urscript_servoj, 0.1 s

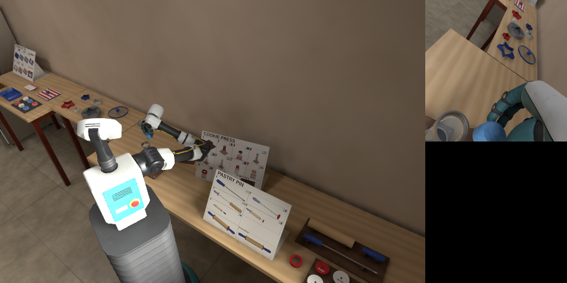R joints 16 61 133 61 -88 26, 422 -323 278, 0 0 -100, 97 23 0, 28, tips 15 24 124, 23 66 125, 6 68 125, -10 42 56, -22 42 51. Torso joints 441. Base. Camera -1002 87 1380, 66 -39 -64, -55 -83 -6
servoj([0.2713, 1.0693, 2.3293, 1.0691, -1.5410, 0.4560])
rq_move(180)
set_thumb([0.015, 0.024, 0.124])
set_index([0.023, 0.066, 0.125])
set_middle([0.006, 0.068, 0.125])
set_ring([-0.010, 0.042, 0.056])
set_little([-0.022, 0.042, 0.051])
set_torso([0.441])
set_base([0.000, 0.000, 0.0000])

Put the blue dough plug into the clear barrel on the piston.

servoj([0.3248, 0.9555, 2.3759, 1.0838, -1.6466, 0.3800])
rq_move(219)
set_thumb([0.016, 0.033, 0.123])
set_index([0.023, 0.062, 0.124])
set_middle([0.006, 0.063, 0.124])
set_ring([-0.011, 0.042, 0.056])
set_little([-0.021, 0.041, 0.052])
set_base([0.000, 0.000, 0.0003])
